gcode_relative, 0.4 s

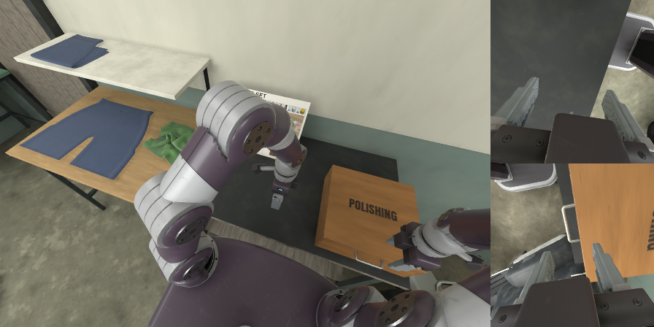R 274 -324 204, 1 0 -100, 100 2 1, 57. L 359 30 181, 0 -1 -100, -100 -1 0, 94. Base. Head 21 54. Camera 9 25 803, 55 21 -81, 36 -93 0

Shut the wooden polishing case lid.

T1 G91 G1 X8.6 Y-12.2 Z24.5 A0.1 B0.2 C0.0 S94.0
